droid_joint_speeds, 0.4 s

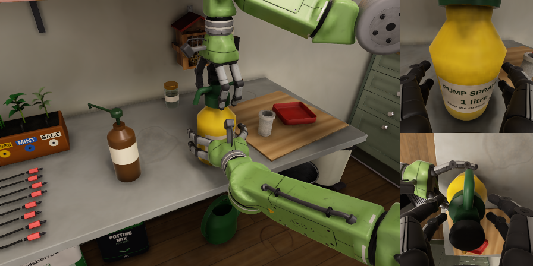R joints -26 38 21 49 127 139 167, 590 54 192, -1 0 -100, 97 -23 0, 74, tips 18 -45 147, 18 45 146, -18 45 146, -18 -45 146. L joints -2 -18 27 64 106 -35 -6, 583 59 76, 83 -52 -20, -53 -85 0, 122, tips 18 69 146, 18 -69 147, -18 -69 147, -18 69 147. Torso joints 669. Base. Camera 185 495 479, 60 -57 -56, -69 -73 0

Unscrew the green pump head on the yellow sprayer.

[0.00, 0.00, 0.00, 0.00, 0.00, 0.00, 0.00, 0.41, 0.000, 0.000, 0.000, 0.000, 0.000, 0.000, 0.000, 0.000, 0.000, 0.000, 0.000, 0.000, -0.03, 0.08, -0.04, -0.05, 0.03, 0.04, -0.04, 0.29, 0.000, -0.025, 0.000, 0.000, 0.041, 0.001, 0.000, 0.041, 0.001, 0.000, -0.041, 0.001, 0.000, 0.000, 0.000, 0.000]
